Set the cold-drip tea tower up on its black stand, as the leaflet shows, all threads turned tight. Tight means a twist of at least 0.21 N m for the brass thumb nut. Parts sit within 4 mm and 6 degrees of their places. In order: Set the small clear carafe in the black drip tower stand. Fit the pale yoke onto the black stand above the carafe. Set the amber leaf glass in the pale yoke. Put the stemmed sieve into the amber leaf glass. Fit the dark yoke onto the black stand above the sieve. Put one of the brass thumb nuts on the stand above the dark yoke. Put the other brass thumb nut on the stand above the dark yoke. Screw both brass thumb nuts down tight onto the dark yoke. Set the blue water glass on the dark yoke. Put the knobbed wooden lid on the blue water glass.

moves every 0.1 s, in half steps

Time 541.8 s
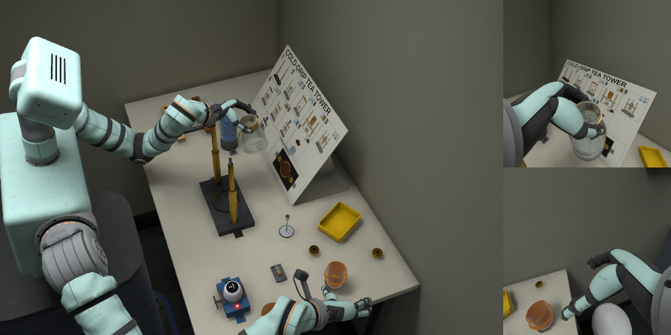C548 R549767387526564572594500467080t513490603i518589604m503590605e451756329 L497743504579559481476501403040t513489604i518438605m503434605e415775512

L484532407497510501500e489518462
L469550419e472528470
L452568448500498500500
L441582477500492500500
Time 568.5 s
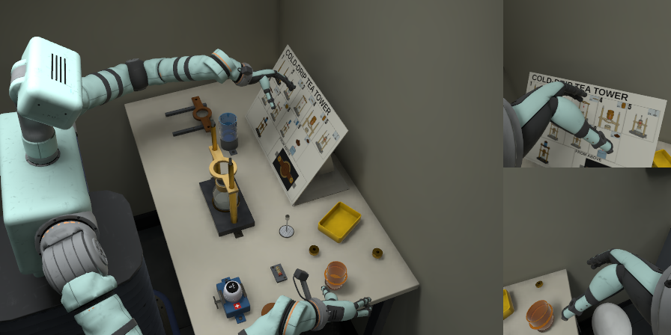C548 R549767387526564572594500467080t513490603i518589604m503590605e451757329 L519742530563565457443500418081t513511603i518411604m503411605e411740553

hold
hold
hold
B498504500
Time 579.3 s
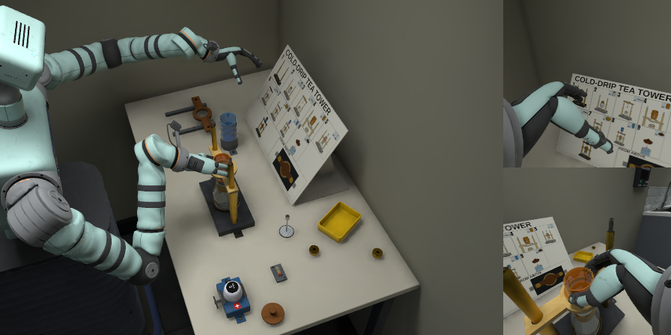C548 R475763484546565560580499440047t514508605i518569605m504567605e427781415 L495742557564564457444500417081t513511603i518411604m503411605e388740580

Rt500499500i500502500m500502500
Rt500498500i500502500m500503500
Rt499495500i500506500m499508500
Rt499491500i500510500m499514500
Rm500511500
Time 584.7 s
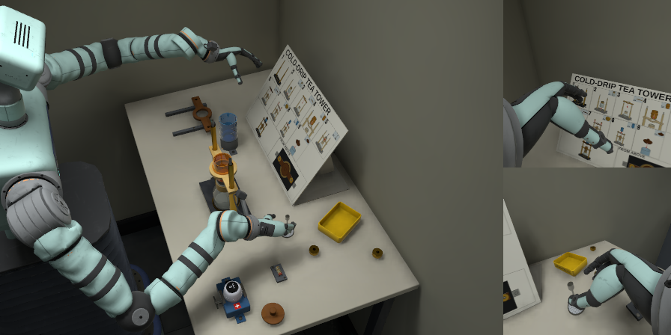C548 R518789455535562570589500455028t513509604i513563606m505537563e429775383 L495742556564564457444500417081t513511603i518411604m503411605e388740580

R502504508t500511500
R503504507t500503500i500499500
R503504507500498500500t500508499i501488498m500500499
R502504508t499500500i500499500
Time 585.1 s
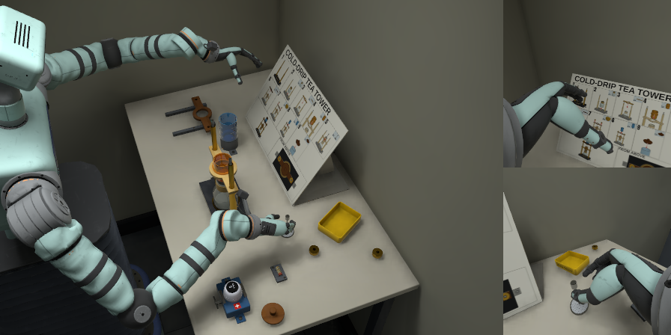C548 R519790457535562570590500456019t513516604i513558605m505537563e430775384 L495742557564564457444500417081t513511603i518411604m503411605e388740580

R502504508t500504500
R502504508t501512498i501492498m500500499
R503504507t500502500i499502500m500500501
R503504507m500500501
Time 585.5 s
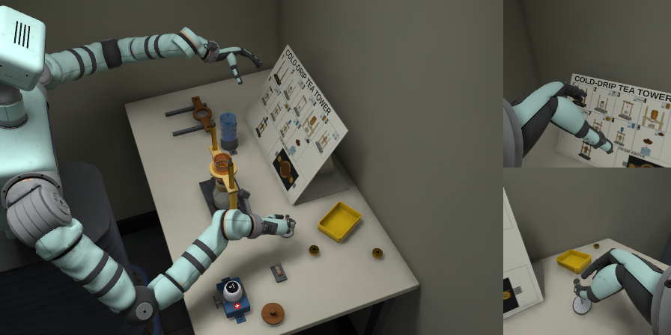C548 R520792459534562570590500456007t513524603i514552604m505537562e430775386 L495742557564564457444500417081t513511603i518411604m503411605e388740580

R500502507
R500502507
hold
R499500502
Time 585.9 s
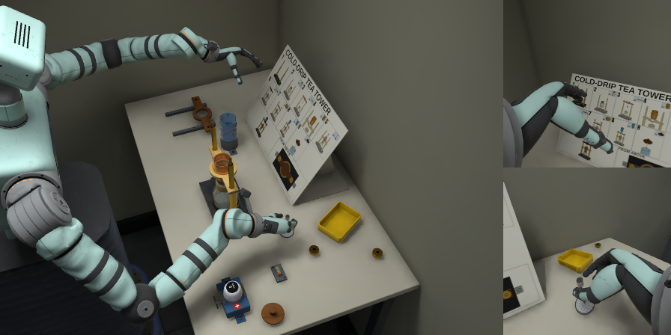C548 R520793460535562570590500456015t513520604i513558605m505537563e431776388 L495742557564564457444500417081t513511603i518411604m503411605e388740580

hold
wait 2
R498496499t500505500i500496500
hold
Ri500495500
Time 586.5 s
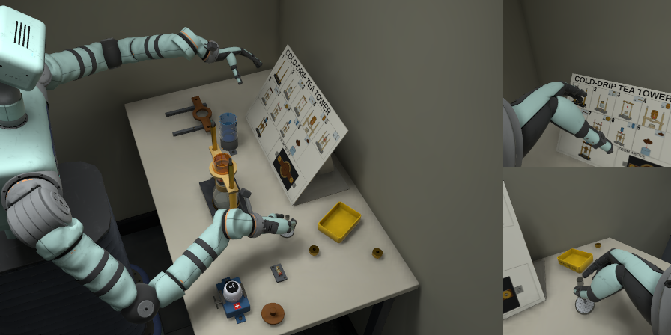C548 R520793460534562570590500456009t513524604i513555605m505537563e431776388 L495742557564564457444500417081t513511603i518411604m503411605e388740580

Rt500504500i501495500
Rt500503500i501495500
Rt500503500i501495500
Rt500504500i500495500
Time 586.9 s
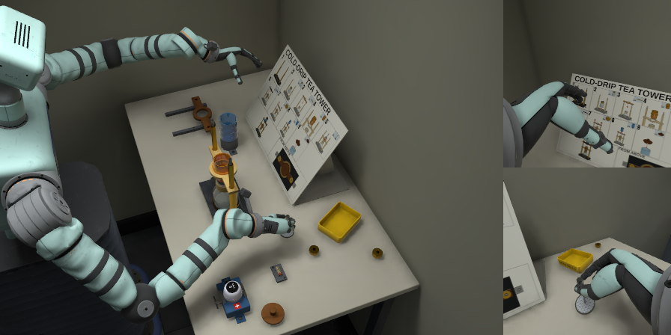C548 R520793460534562570590500456003t513527604i514550605m505537563e431776388 L495742557564564457444500417081t513511603i518411604m503411605e388740580

Rt500504500i500495500
Rt500501500i500498500
Rt500504499i501495498m500500498
Rt500506498i501494497m500500497
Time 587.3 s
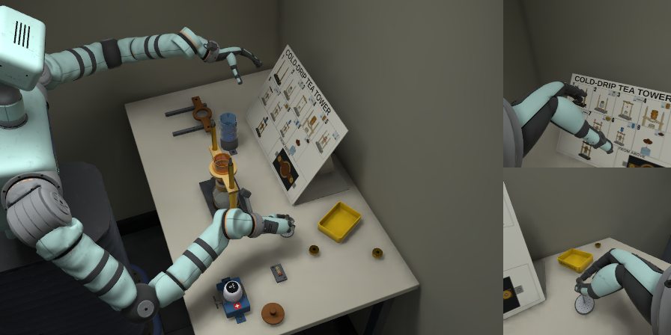C548 R520793460535562570590500456002t513528605i513548605m505537562e431776388 L495742557564564457444500417081t513511603i518411604m503411605e388740580

Rt500509497i501492497
Rt500508498m500500497
Rm500500497
hold
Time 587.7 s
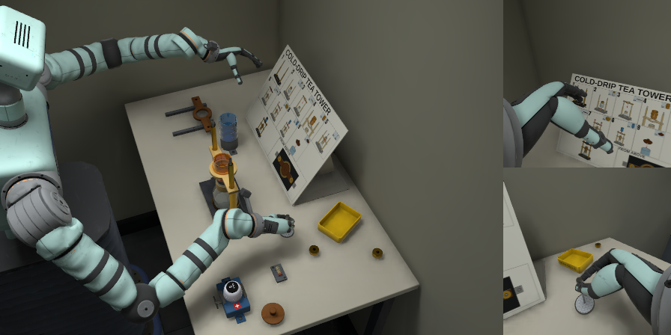C548 R520793460534562570590500456001t513529604i513548605m505537559e431776388 L495742557564564457444500417081t513511603i518411604m503411605e388740580

Rm500500497
hold
R498488499
R498474499m500500498
R498450499e517486496
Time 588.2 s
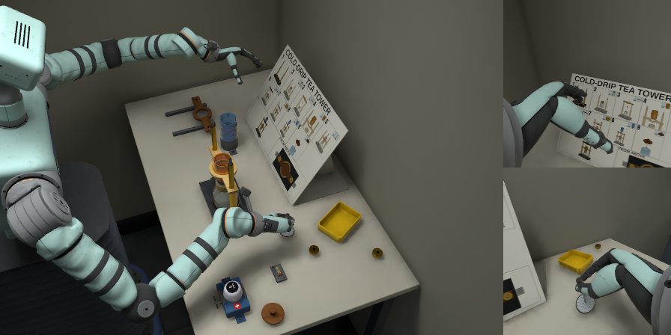C548 R520791460534562570590500456001t512529605i513548605m506537556e431775388 L495742557563564457444500417081t513511603i518411604m503411605e388740580

R497422501e525478495
R495402504e529476499
R490394508e531476508
R484394514e533476516
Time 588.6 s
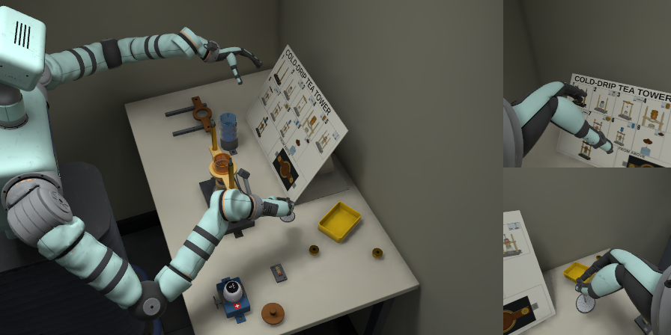C548 R519772461535562570590500456001t512529605i513548605m506537554e436771387 L495742556564564457444500417081t513511603i518411604m503411605e388740580

R480394516e534474524
R473398523500502500500e533476533
R461406535e530480543
R446420544e523488553
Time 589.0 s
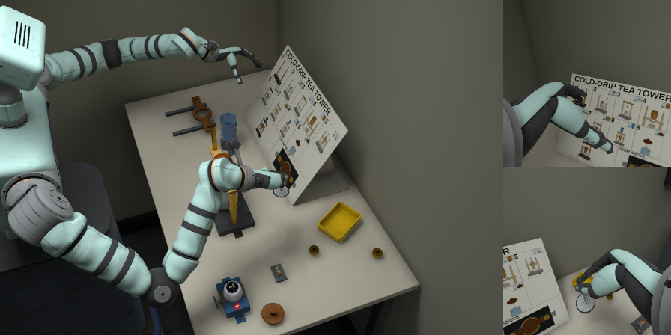C548 R513751466535562570589500455001t512529605i513548605m506537554e443766394 L495742556564564457444500417081t513511603i518411604m503411605e388740580

R433436552e515496562
R425452559e505504570
R417464559e496510573
R411470550
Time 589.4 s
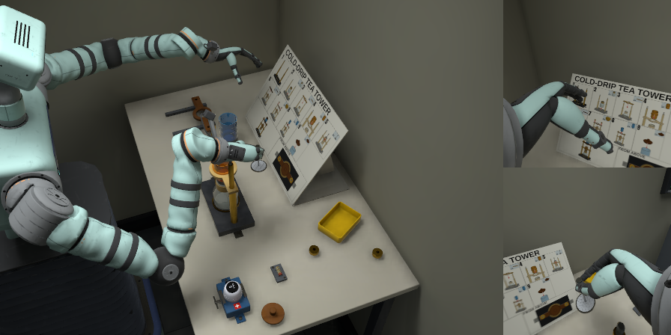C548 R497740478535562570589500455001t512529605i513548605m506537554e444767409 L495742557564564457444500417081t513511603i518411604m503411605e388740580

R407472538
R412482522
R423496510e464526546
R447510504t502508498i501493498
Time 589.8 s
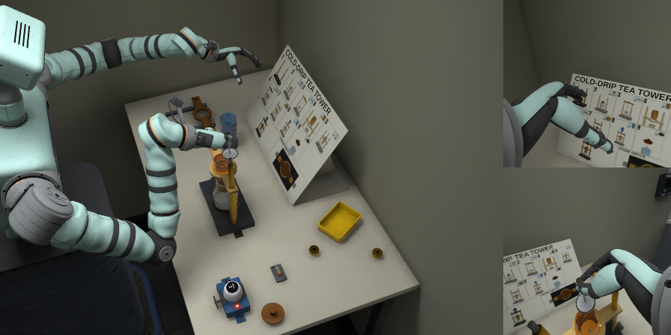C548 R481736484535562570589500455001t512529605i513548605m506537554e437772424 L495742557564564457444500417081t513511603i518411604m503411605e388740580

R477518499
R495518497
R499508497
hold
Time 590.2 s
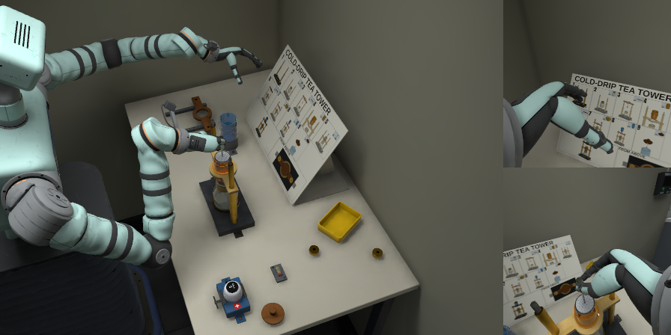C548 R476740484535562570589500455001t513529605i513548606m506537554e435774422 L495742557563564457444500417081t513511603i518411604m503411605e388740580

hold
R497500498503500499500
R498502496
R498504496
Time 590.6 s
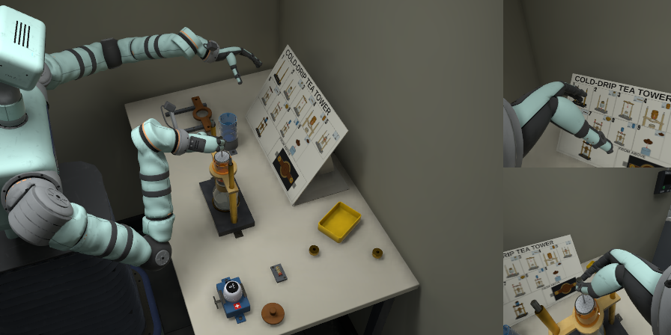C548 R476740485535562570589500455001t513529605i513548606m506537554e435774421 L495742557564564457444500417081t513511603i518411604m503411605e388740580

R498504496
R498504496
R498502499
R498502499
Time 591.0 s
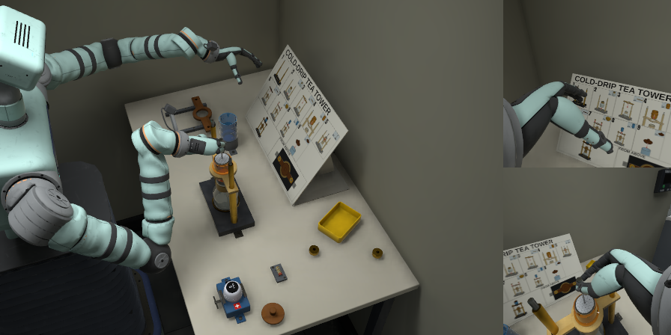C548 R476742484535561570589500455001t513529605i513548606m506537554e434775420 L495742557564564457444500417081t513511603i518411604m503411605e388740580

R498504499
hold
R498498496
hold
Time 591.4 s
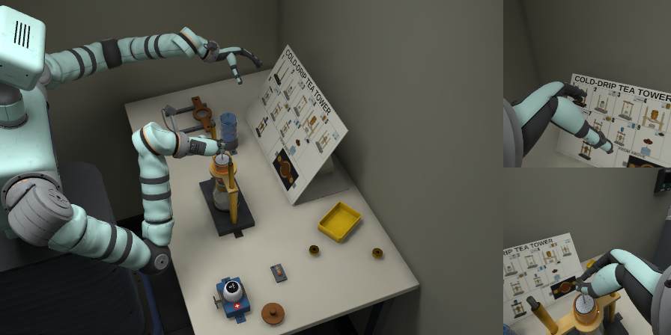C548 R476743484535562570589500455001t513529605i513548606m506537554e434775419 L495742557564564457444500417081t513511603i518411604m503411605e388740580

hold
R498512499
R498528499e504502464
R498540496e501504453
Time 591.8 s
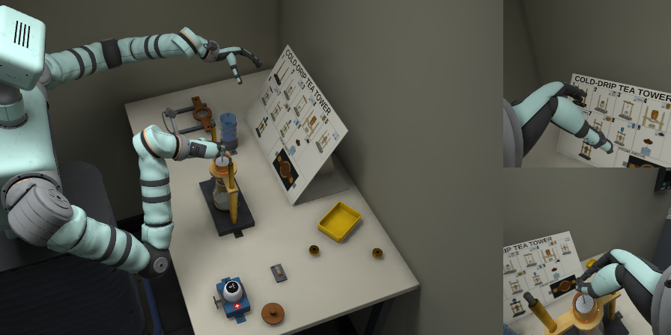C548 R476746484536562570589500455001t513529605i513548606m506537554e434776415 L495742557564564457444500417081t513511603i518411604m503411605e388740580

R498546496e499504454
R498542499
R498534499498500499500
R498524499
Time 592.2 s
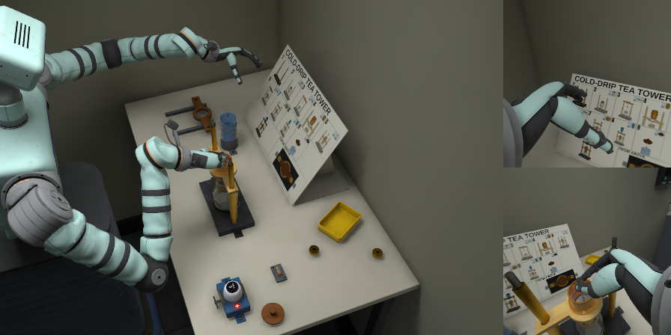C548 R476756484536562570589499455001t513529605i513548606m506537554e433777407 L495742557564564457444500417081t513511603i518411604m503411605e388740580

R498512499
R498504496
hold
hold
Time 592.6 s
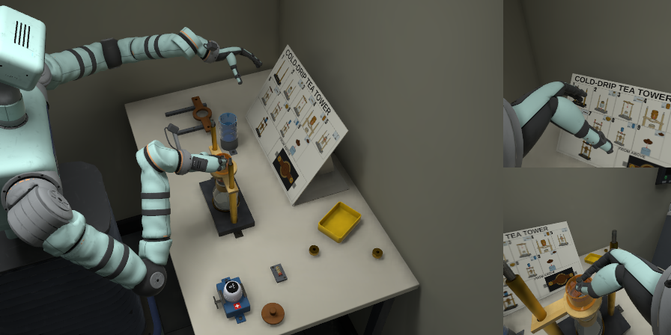C548 R476758484536562570589499455001t513529605i513548606m506537554e433778406 L495742557564564457444500417081t513511603i518411604m503411605e388740580

hold
Rt500504499i501496499
R498498499t499500500i500499500e496502502
Rt500499500i500501500e493504503
R498498499t500498500i500502500
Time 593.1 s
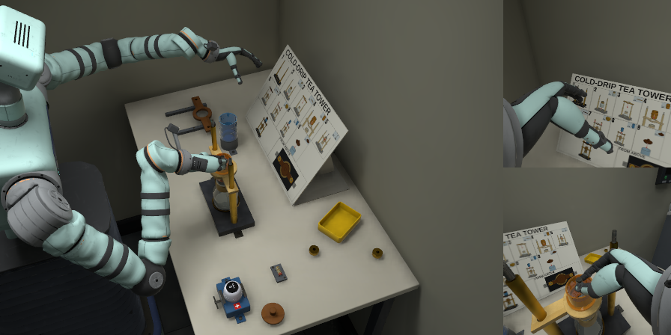C548 R476758484536562570589499455002t513528605i513549606m506537554e432778406 L495742557564564457444500417081t513511603i518411604m503411605e388740580

Rt500498500
Rt500497500i499503500
Rt500492500i499509500m500499502
Rt500492500i499510500m500498503
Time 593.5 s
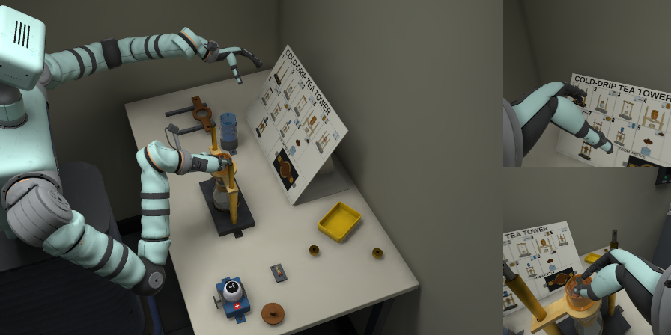C548 R476758484536562570589499455010t513523605i513555606m506536555e431778406 L495742557563564457444500417081t513511603i518411604m503411605e388740580

Rm500500506
hold
Rm500501503
Rt500498500m500500502
Ri500502499m500500502
hold
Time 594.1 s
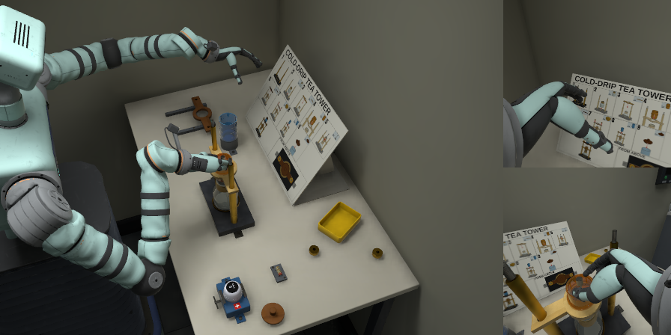C548 R476758484536562570589499455016t513519605i512560606m506536561e431778406 L495742557564564457444500417081t513511603i518411604m503411605e388740580

hold
Rt499498500i500502500
hold
R498496499e494506506
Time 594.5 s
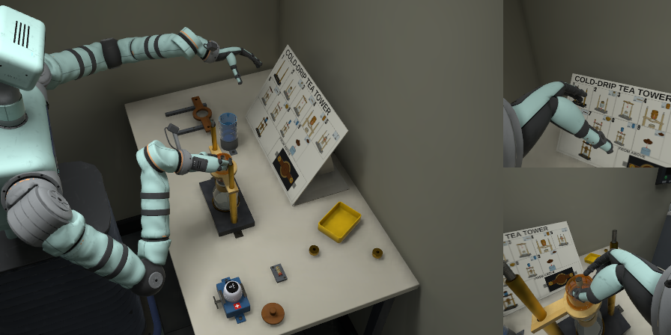C548 R476758484536562570589499455017t513518605i513561605m506537562e431778406 L495742557564564457444500417081t513511603i518411604m503411605e388740580

Rt499498500e490508508
R498496499i500499501
R496488495t500503499i501498500
R493478488t501507499i501494499m500500498
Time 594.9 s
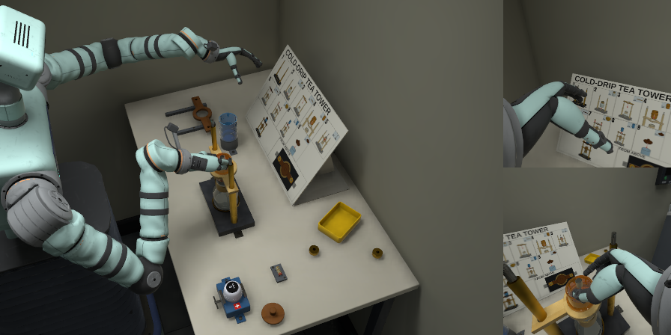C548 R476757483536562570589499455017t513519604i513560605m506537562e430779408 L495742557564564457444500417081t513511603i518411604m503411605e388740580

R486472474500506500500t500501500i500499500m499500500
R479474458500516500500t500498500
R475490453499528502500m500500501
R477512454499536502500e456524524
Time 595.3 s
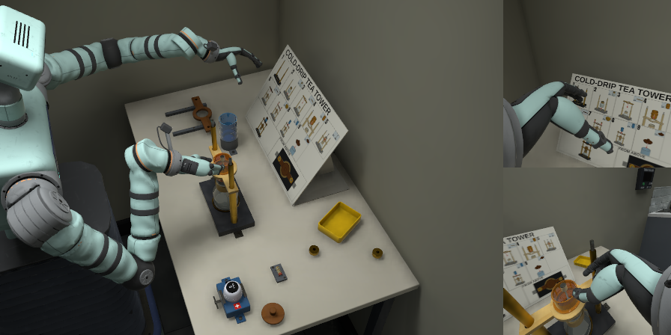C548 R472753476543562565584500445016t513519604i513560605m505536562e424783413 L495742557564564457444500417081t513511603i518411604m503411605e388740580

R486526451497538501500e460522503
R501532439497538501500e464518489
R521528426499534502500e478512472
R542516415499526502500e491504461
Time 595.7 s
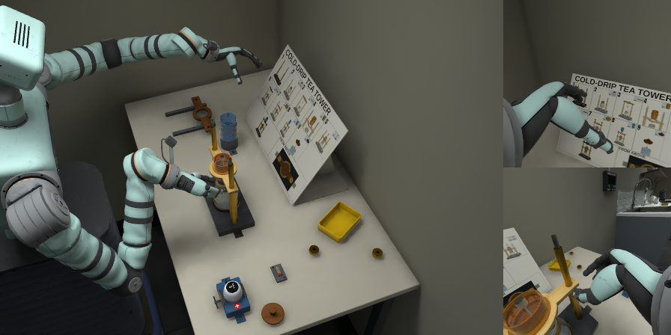C548 R475760461559563550564500423017t513518604i513560605m505536562e416787410 L495742557564564457444500417081t513511603i518411604m503411605e388740580

R559506412499518502500e495502463
R566500412499510502500e502498459
R568502415e516488437
R572508418498498499500e524478414
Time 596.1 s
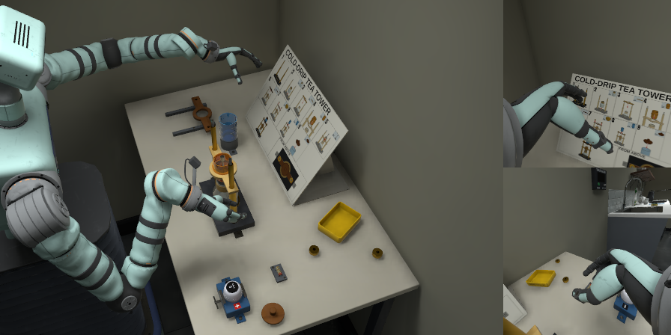C548 R490762442561565546560500420017t513518604i513560605m505536562e417786400 L495742557564564457444500417081t513511603i518411604m503411605e388740580

R567518429498492499500e519472403
R556530446500488500500e506468404
R541530462500486500500e500470422
R524522477500488500500e498478447
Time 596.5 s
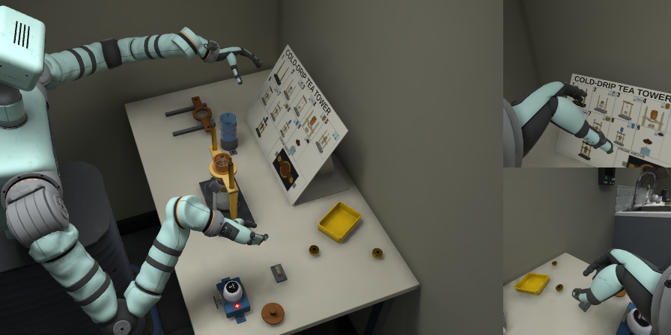C548 R501768432557565550566500425017t513518604i513560605m505536562e419780381 L495742556563564457444500417081t513511603i518411604m503411605e388740580

R511512490
R504502498
hold
hold
hold
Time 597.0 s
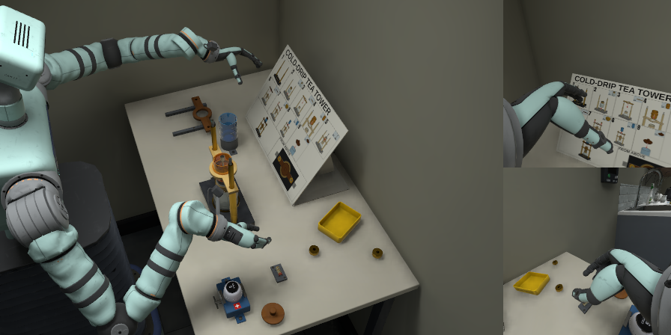C548 R502769431556565551568500426017t513518604i513560605m505536562e419779377 L495742557563564457444500417081t513511603i518411604m503411605e388740580

B501497504
B502488516
R499498497 B505477533
B508466548
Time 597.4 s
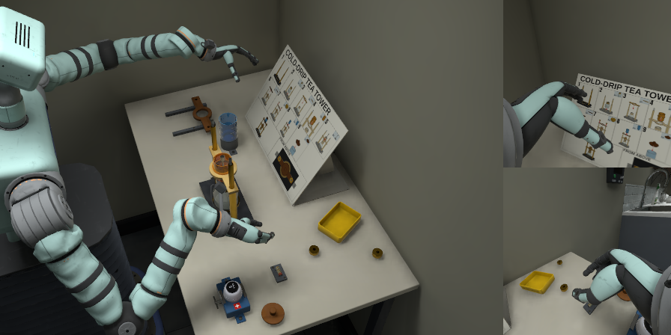C548 R506769435554565554571500430017t513518604i513560605m505536562e426779377 L492742561566564460448500415081t513511603i518411604m503411605e384740577

B511458558
B512453564
B512453565
B511457561
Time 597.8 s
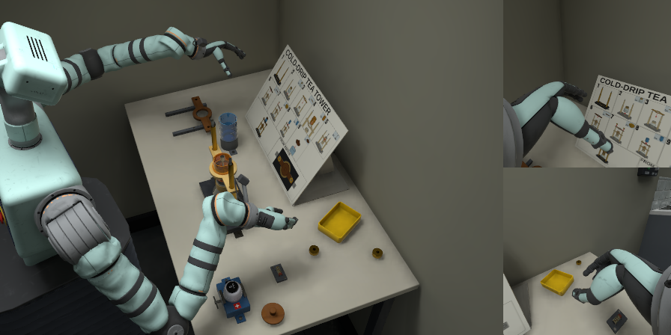C548 R519769445544565562582500442017t513518604i513560605m505536562e452779376 L485742566571564471462500407081t513511603i518411604m503411605e374740565

B509463552
B506472538
B503484522
hold
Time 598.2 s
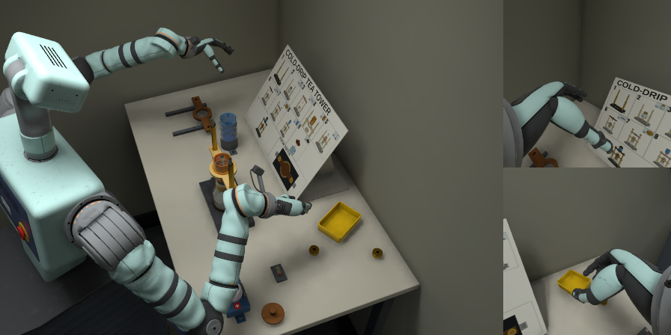C548 R528770457534565568589501454017t513518604i513560605m505536562e468779378 L477742572574564482476500403081t513511603i518411604m503411605e367740556

hold
hold
hold
hold
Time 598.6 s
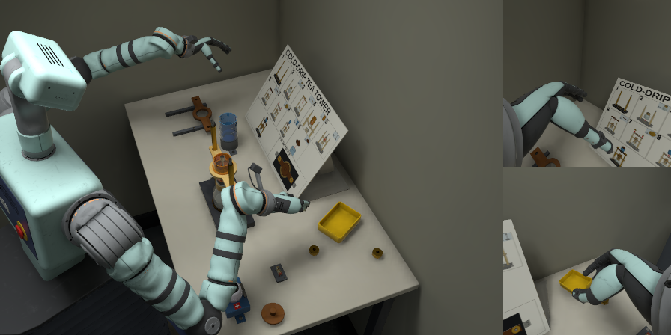C548 R527769458534565568589500455017t513518604i513560605m505536562e468779378 L476742573575564482476500403081t513511603i518411604m503411605e367740557

hold
hold
hold
hold
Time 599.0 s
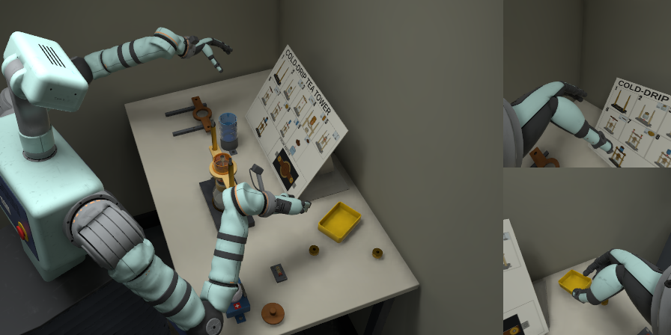C548 R527769457534565568589500455017t513518604i513560605m505536562e468779378 L476742572575564482476500403081t513511603i518411604m503411605e367740556

L496502500502504501500
L493510500504510505500
L488522504508516510500
L483532508510522514500
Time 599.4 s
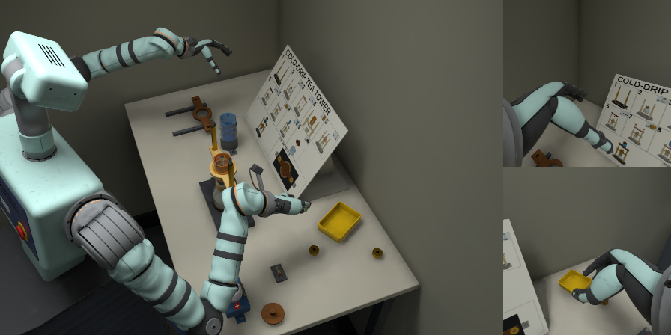C548 R527769458534565568589500455017t513518604i513560605m505536562e468779378 L475744573572566479471501404081t513511603i518411604m503411605e365740557

L480538509514526516500
L479540508514528516500
L480540509514528516500
L480538509515530514500
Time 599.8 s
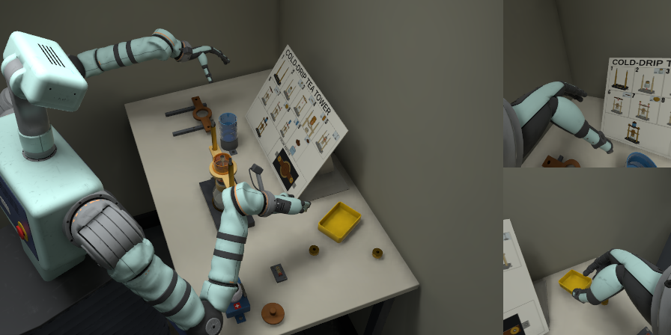C548 R527769458534565568589500455017t513518604i513560605m505536562e468779378 L471755575557578473450506413081t513511603i518411604m503411605e361739558

L480538509515528514500
L481538507515528514500
L481538507516528515500
L480540509516528515500
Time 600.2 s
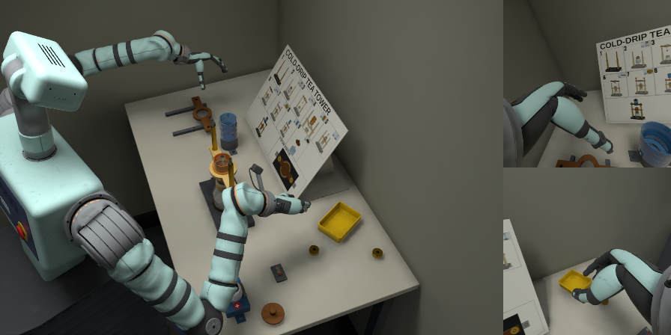C548 R527769458534565568589500455017t513518604i513560605m505536562e468779378 L466764577542586472432509427081t513511603i518411604m503411605e359739558

L481540507515528514500
L481538507517528514500
L481538507517528514500
L481538507517528514500
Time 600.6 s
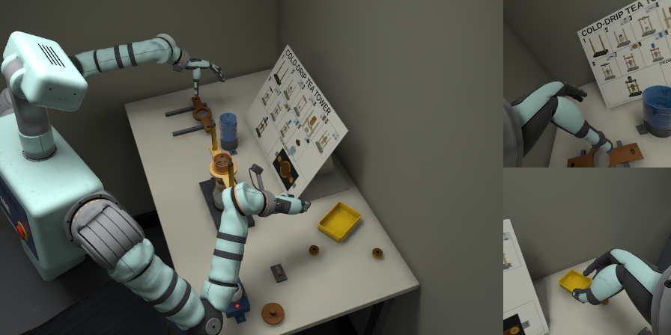C548 R527769458534565568589500455017t513518604i513560605m505536562e468779378 L462774579527593475417509445081t513511603i518411604m503411605e359740558

L482538505517528514500
L482538505517528511500
L484538506517528511500
L484538506519528512500
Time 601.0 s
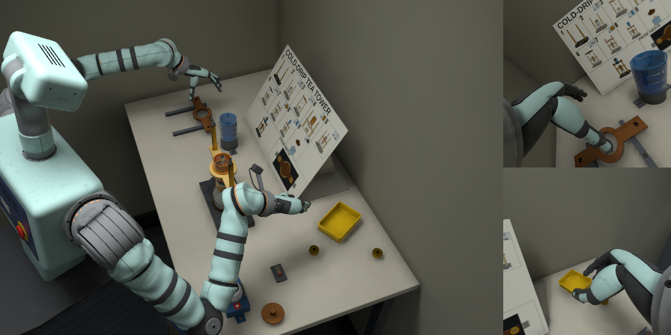C548 R527769458534565568589500455017t513518604i513560605m505536562e468779378 L458783581513598483407507465081t513511603i518411604m503411605e360742557

L483538504519528512500
L485536502519528512500
L486532503516524508500
L488526504515518507500
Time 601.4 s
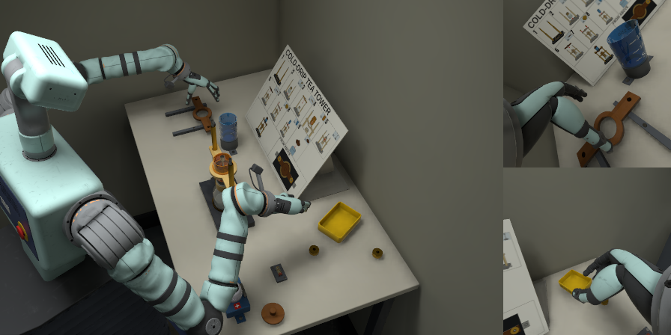C548 R527769458534565568589500455017t513518604i513560605m505536562e468779378 L455791582504600494401503483081t513511603i518411604m503411605e362744556

L492516502510514506500
L494508501505508503500
hold
hold
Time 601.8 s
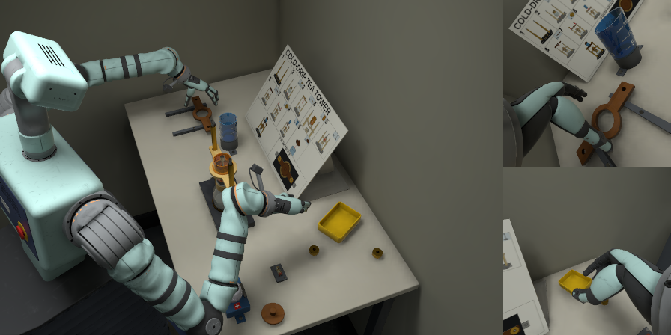C548 R527769458534565568589500455017t513518604i513560605m505536562e468779378 L453795583500600500400500492081t513511603i518411604m503411605e362745556

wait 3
L498496496
hold
L499496497
hold
L498496499
L498498499
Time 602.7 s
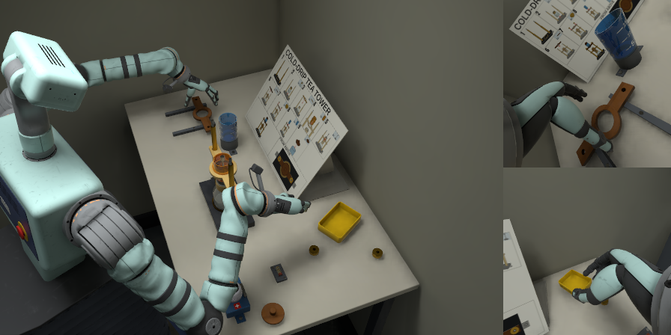C548 R527769458534565568589500455017t513518604i513560605m505536562e468779378 L453795583500600500400500492081t513511603i518411604m503411605e362745556

L498512499
L498530499
L498538499
L498540499
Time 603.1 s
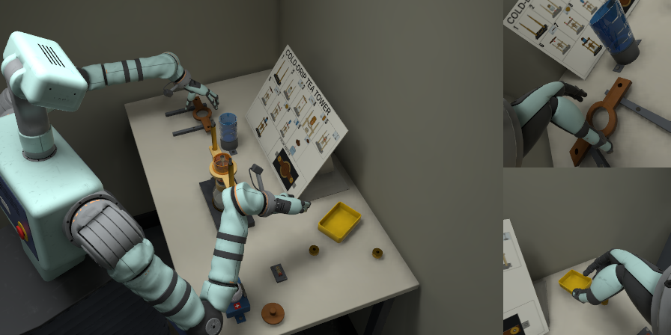C548 R527769458534565568589500455017t513518604i513560605m505536562e468779378 L453801583500600500400500492081t513511603i518411604m503411605e363748554

L497530498502502501500
L497518498
hold
hold
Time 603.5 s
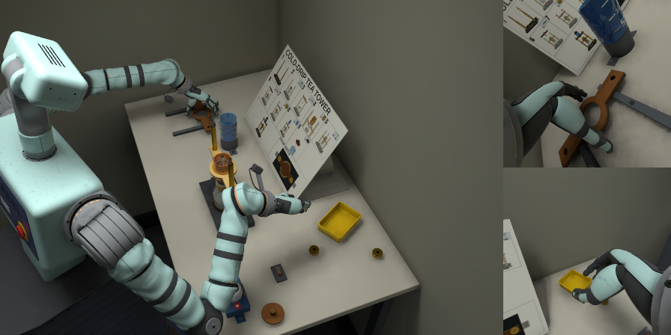C548 R527769458534565568589500455017t513518604i513560605m505536562e468779378 L453806583500600500400500493081t513511603i518411604m503411605e364750553

hold
Lt500495501i500509501m500506500
hold
Lt500495501i500508501m500506500
Lt500493500i500506500m500506500
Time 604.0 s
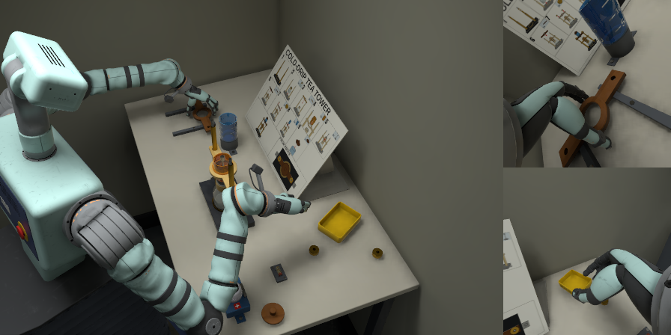C548 R527769458534565568589500455017t513518604i513560605m505536562e468779378 L453806583500600500400500493076t513506604i518419605m503416605e364750553

Li500506500m500506500
Lt500494500i500505500m500506500
Lt500494500i500506500m500506500
Lt500498500i500501500m500505500
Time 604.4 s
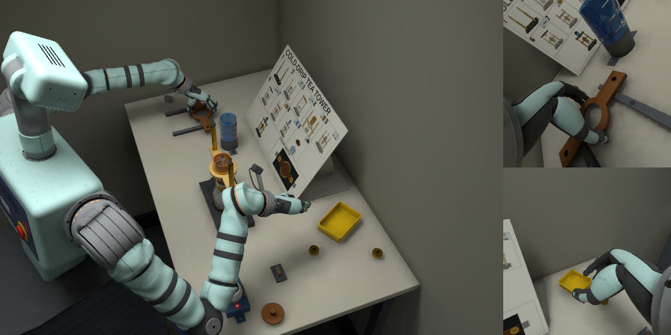C548 R527769458534565568589500455017t513518604i513560605m505536562e468779378 L453806583500600500400500493064t513500604i518424605m503423605e364750553

Lm500505500
Lt500493500i500504500m500501500
Lt500481500i500511500m500504500
Lt501471498i499518499m500508499
Lt501469497i499520498m500510499
